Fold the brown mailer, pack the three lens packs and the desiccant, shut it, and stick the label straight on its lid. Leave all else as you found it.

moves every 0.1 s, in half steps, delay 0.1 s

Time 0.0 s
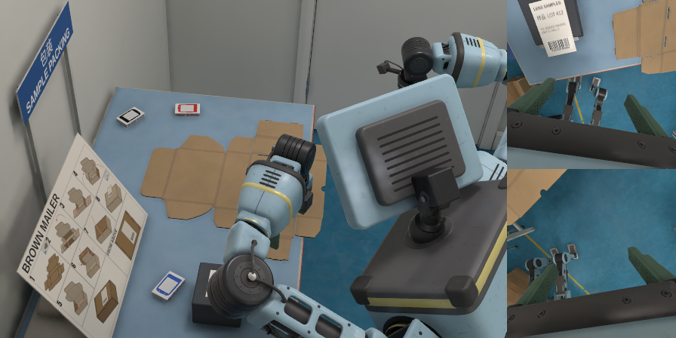C544 R608806613499600500552500586110e684761603 L533806523500600499551501586110e508764452

hold
R500496500 L500496500
R500486500e500492502 L500486500e495508507
R500474500e502480502 L502472500e491506509
R500462500e502468500 L500462500e495496511
R502452500500500500500e502462498 L500452500500500502500e497488510
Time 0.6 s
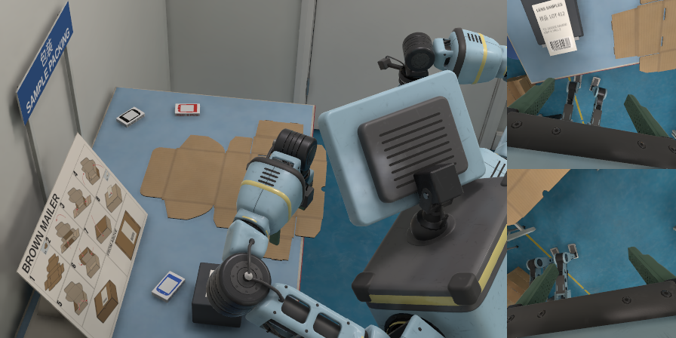C544 R608802613499600500552500586110e684759603 L533802523500600499551501586110e507765453

R502452500e502458498 L500452500e501482508
R500454500e502458498 L502456500e501476506
R498458500e500458498 L500460500e503474504
R500462500500500502500e502460498 L500462500e502474502
R500462500e504460497 L500460498e502472502
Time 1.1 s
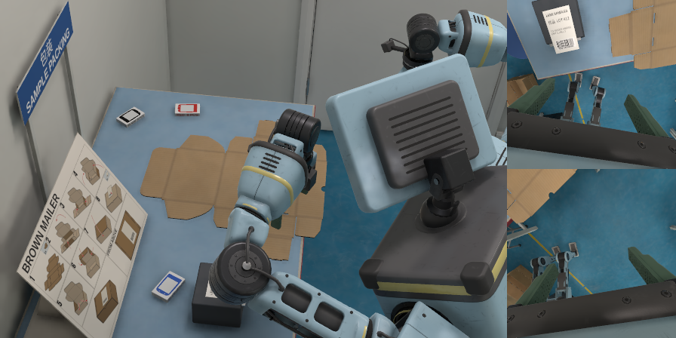C544 R608789613499600500552501586110e684747603 L534789523499600500551501586110e508759455

R500458500e502456498 L500456500e504470501
R500456500e500454498 L500458500e504468501
R500458500e500454498 L500458500e506466501
R500460500e502454498 L500458500e506466501
R500456500e501450496 L500456500e506468501
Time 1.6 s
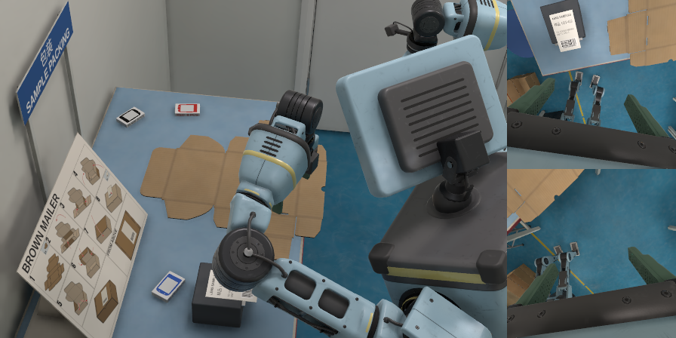C544 R608778613498600500552501586110e685736602 L534778523499600500551501586110e509751456

R500456500e501450496 L502458500e508468501
R500460498e501452496 L500462500e508470501
R500464500e500454498 L498464500e508474501
R500470500e500452498 L498470500e508476499
R498482500500500498500e498458500 L498484502e508484499
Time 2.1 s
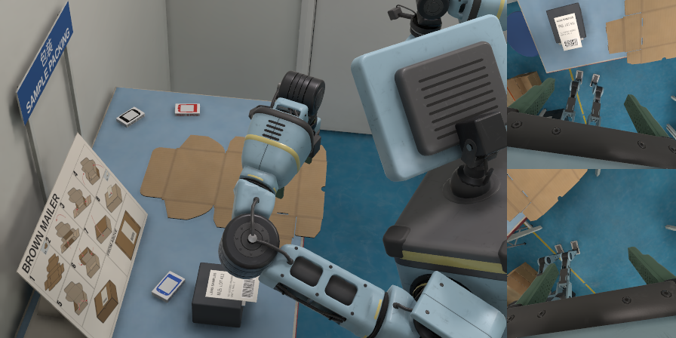C544 R608767612498600500552501586110e685722601 L534767523499600500551501586110e511742456

R498498502e494478503 L498498502500500498500e505504503
R498504502e496496503 L498504500e499512504
Re498504500 L500502500
hold
hold
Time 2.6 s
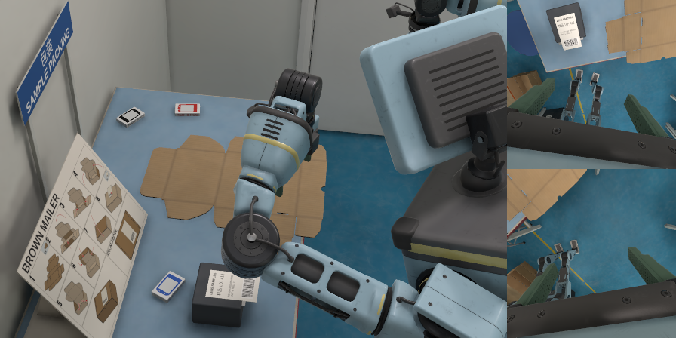C544 R608766613499600500552501586110e684717601 L533766524500600499551500586110e512742457

R500496500500500500500
R500498500 B500499500
B502496502
B503492503
B504488504
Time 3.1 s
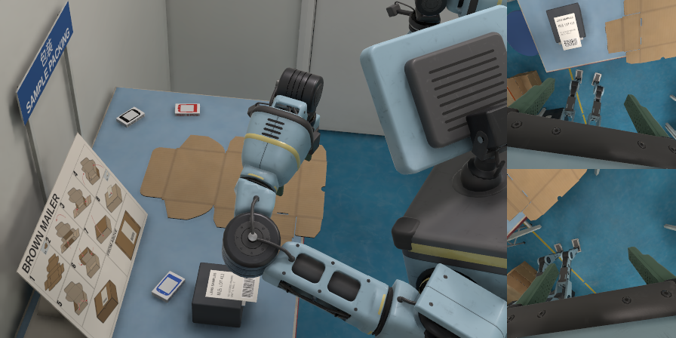C544 R608766613499600500551500586110e684717602 L533766524500600500550500586110e512742457

B505485505
B507482507
B508479508
B509475509
B510473510
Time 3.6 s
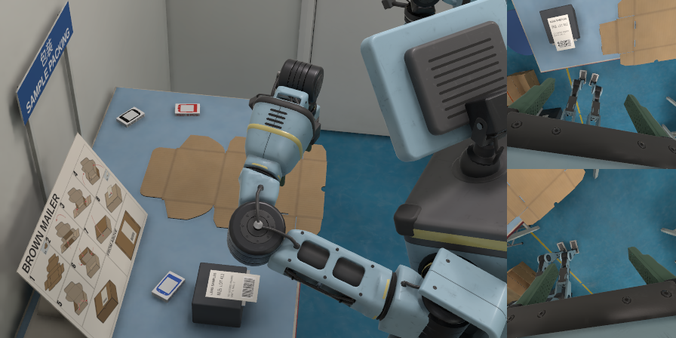C544 R606766623499600500549500587110e683717612 L534766532500600500548500588110e514742463

B510471511
B511468512
B512466513
B513465513
B514464514
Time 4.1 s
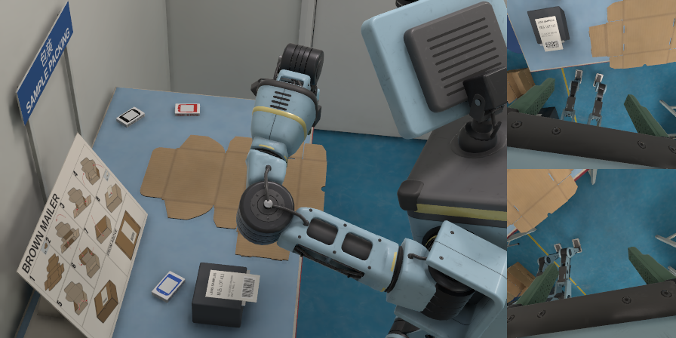C544 R603766640499600500545500589110e681717631 L535766545500600500544500590110e518742476

B514462514
B514461514
B514461514
B514462515
B514462515
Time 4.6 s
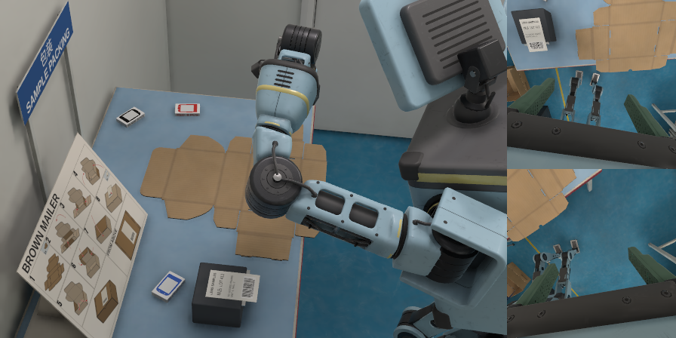C544 R598766660499600500541501591110e676717655 L535766562500600499539500592110e522742491

B514462514
B514463514
B513464513
B512466513
B512468512
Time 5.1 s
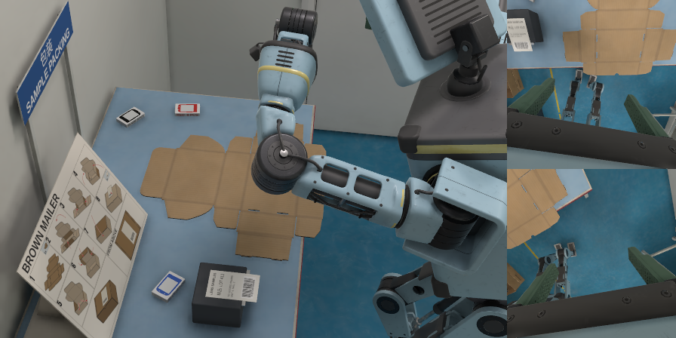C544 R592766679499600500536501593110e670717679 L534766578500600499534500594110e525742507

B511470511
B510472510
B509475510
B508478509
B507481507
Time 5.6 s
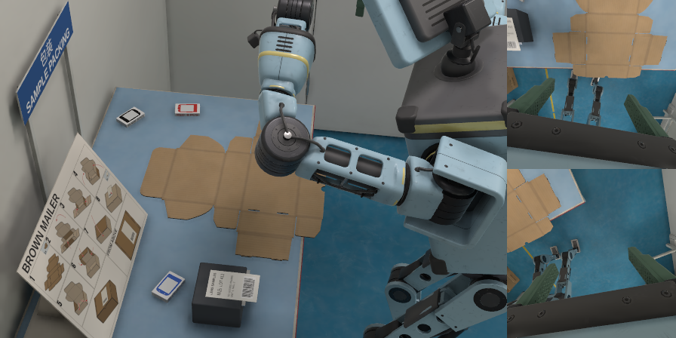C544 R587766694499600500532501595110e664717697 L533766590500600499531501595110e527742519

B506485505
B504488504
B503491504
B502494503
hold
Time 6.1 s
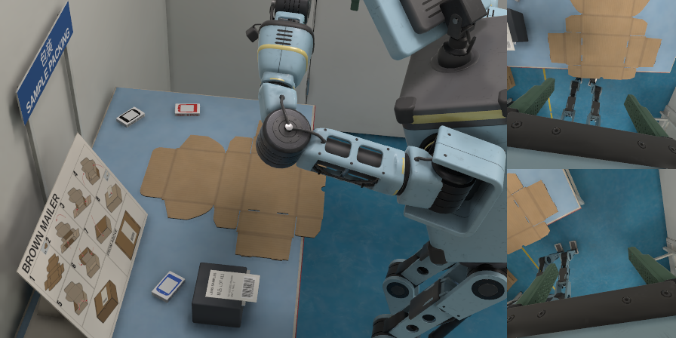C544 R584766700499600500530501595110e661717706 L533766596500600499529500596110e527742525

hold
hold
hold
hold
hold
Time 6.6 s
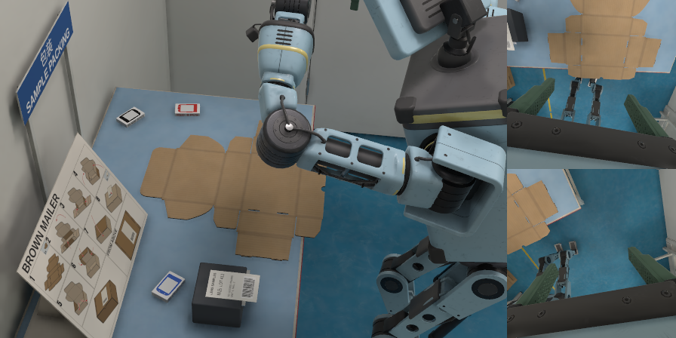C544 R584766700499600500530501595110e661717707 L533766596500600500529500596110e527742526

hold
R503504504498502500500
R506512511496502503500
R510522517494504503500e518528512
R513530520492504503500e522534513
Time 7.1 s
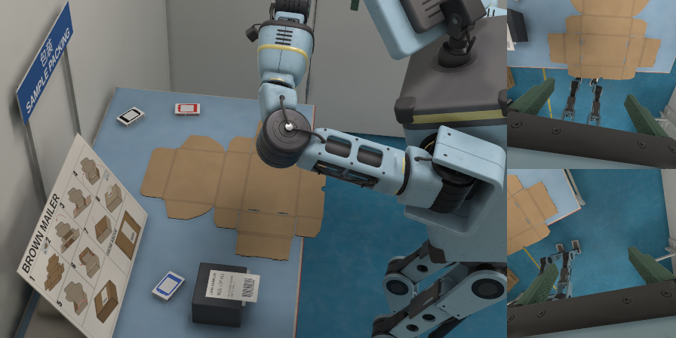C544 R585767702498600498531503595110e662719708 L532766596500600500529500596110e527742526

R511538523491504505500e525546517
R511548521487504506500e523560521
R506558515485502506500
R501564506485498506500
R493570497485496506500e503578520
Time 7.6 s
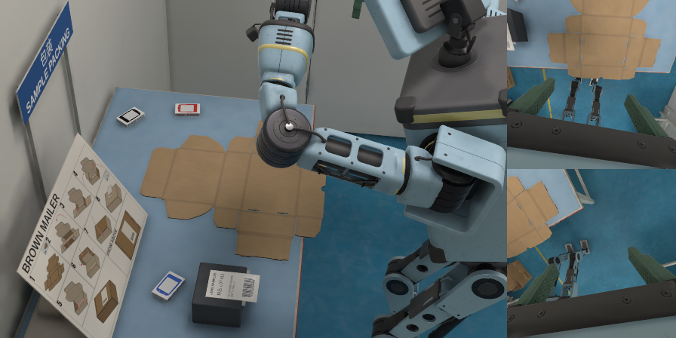C544 R587780707493599486533515593110e668733713 L533766596500600500529500596110e527742526

R484572484485492506500e495588521
R476572473484488504500e481584519
R469568464486486504500e470576516
R465564456488484504500e466572513
R463554451491482505500e461558510
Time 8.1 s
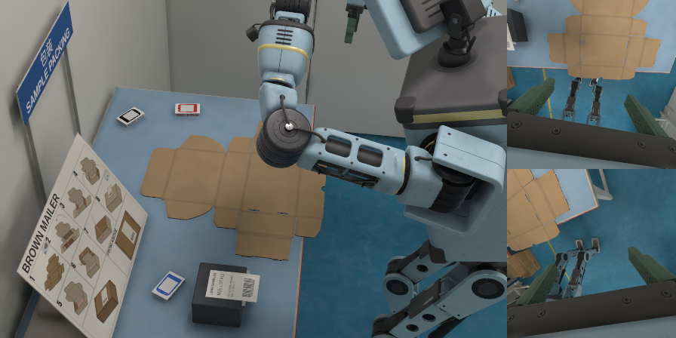C544 R581799700490595472523530593110e665755718 L533766596500600500529500596110e527742526

R462546449493482505500
R462538449495482505500
R469530454496482503500e460534502
R476522463496486503500e468518501
R482514472498490502500e476514499
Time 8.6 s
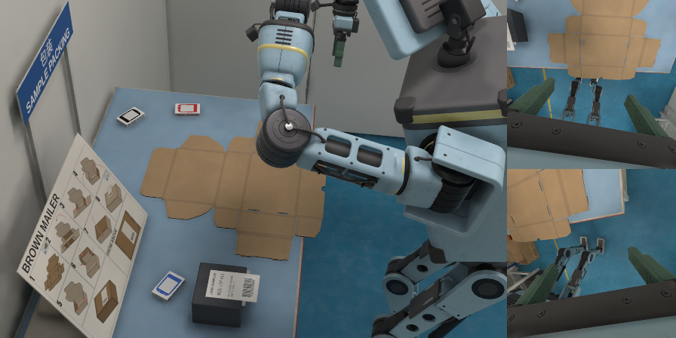C544 R572810687492593465506536593110e653768719 L533766596500600500529500596110e527742526

R490510483500494502500e482510499
R495504493
hold
hold
R485488466506482501460 L489542492502516500500e496506472
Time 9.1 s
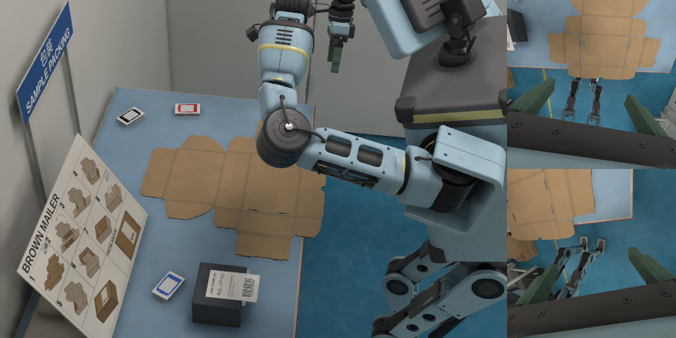C544 R570812684492593465502536593110e649770719 L533766596500600500529500596110e527742526

R468476430513464504460 L477586483504532501500e495508448
R457476415517456506460 L470606476504536501500e496510442
R458482417519458505460 L473602478504536501500e495526452
R462500421517458506460 L477602481504538501500e494548458
R465516422515460506460e404520463 L477602481504538501500
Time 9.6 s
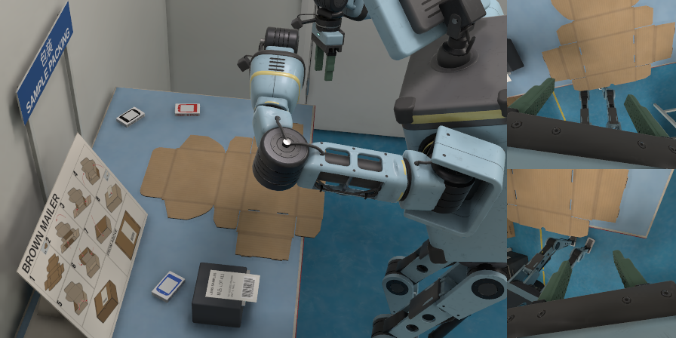C544 R561807666498597476470523593058e628778716 L527789591500600503555498583110e526745515

R465536422515460506460e416506466 L475602479504538501500
R465552422517460506463e422510461 L473604480504536501500
R465558424517462506500e424522452 L473602480504536501500e504570473
R468556432513464504500 L477594481502534502500
R480536458508478503500 L486560488502522502500
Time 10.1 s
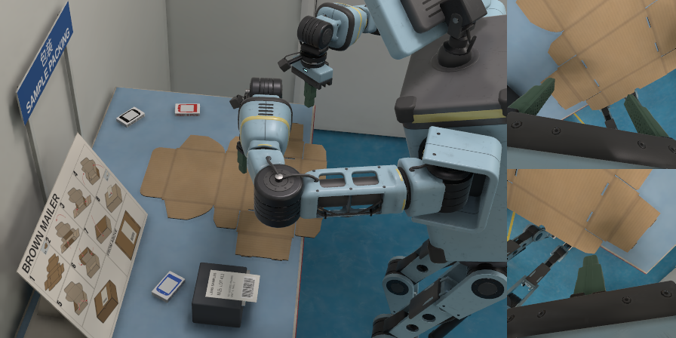C544 R551819645500600491437507577000e605783705 L520817586501600506580495559110e526762506

R494512487 L495518497
hold
R502500502
R503504495500496500500 L498506502500502500500
R519530475500480500500 L490530514505518503500
